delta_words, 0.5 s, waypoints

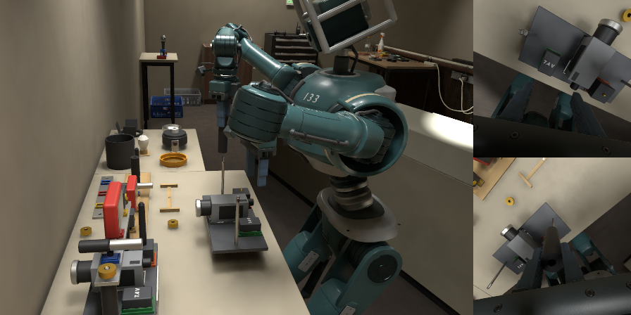R -26 336 1185, 0 100 -2, 36 1 93, 26. L 64 424 998, 0 100 1, -39 -1 92, 57. Base. Camera 628, 1 35 94, 100 -4 0

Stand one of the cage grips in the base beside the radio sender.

R right 3 down 92 tipaway 1 close 11 L right 0 B500500500
